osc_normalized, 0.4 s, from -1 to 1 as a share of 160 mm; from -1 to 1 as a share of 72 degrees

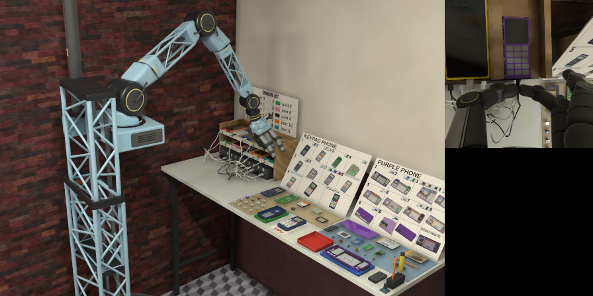R 842 18 177, 36 -9 -93, -4 -100 8, 0, tips 0 -14 158, 30 94 176, 0 9 161, -30 95 176. Camera -784 -1840 1063, 55 76 -34, 81 -58 1

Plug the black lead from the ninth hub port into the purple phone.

[-0.001, 0.000, 0.000, 0.000, 0.000, 0.000, 0.91, 0.000, -0.024, -0.001, 0.000, 0.012, -0.006, 0.000, 0.023, -0.001, 0.000, 0.012, -0.006]
